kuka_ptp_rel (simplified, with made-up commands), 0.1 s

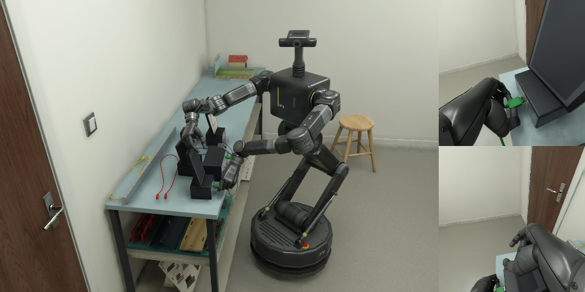R joints 76 12 -46 59 73 -62 30, 653 24 260, -15 64 -76, 96 26 4, 17, tips 15 24 124, 15 69 125, 7 44 74, -10 40 66, -21 39 60. L joints 82 21 -106 88 -149 72 -39, 590 60 29, 33 -32 -89, -72 -69 -2, 6, tips 19 -32 107, 18 -60 109, 6 -45 62, -10 -43 55, -22 -42 51. Torso joints 287. Base. Camera 1453 1301 1078, -51 -72 -47, -80 60 -5

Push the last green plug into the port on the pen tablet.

R: PTP_REL {A1 0.08, A2 -0.08, A3 -0.02, A4 -0.02, A5 -0.04, A6 -0.02, A7 0.10}
R: GRIP(16.7)
R: SET_little({little_x -0.4, little_y 1.1, little_z -0.1})
L: PTP_REL {A1 -0.06, A2 -0.11, A3 0.00, A4 -0.20, A5 -0.01, A6 -0.08, A7 -0.02}
L: GRIP(0.0)
